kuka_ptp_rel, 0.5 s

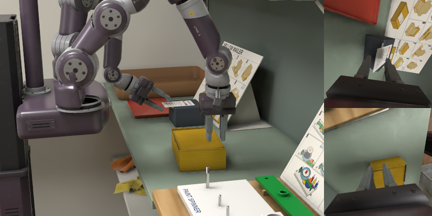R joints 10 37 0 116 16 29 -108, 431 -223 117, 1 14 -99, -99 11 1, 28. L joints 42 13 67 107 -41 -64 -96, 394 314 84, 85 -3 -53, 53 -1 85, 40. Torso joints 787. Base. Camera -5 -1613 584, 19 95 -26, 98 -21 -2

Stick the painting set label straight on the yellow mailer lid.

R: PTP_REL {A1 0.00, A2 0.06, A3 -0.02, A4 -0.08, A5 -0.02, A6 0.05, A7 0.03}
L: PTP_REL {A1 -0.11, A2 0.09, A3 -0.15, A4 -0.13, A5 -0.05, A6 0.23, A7 0.20}
L: GRIP(14.3)
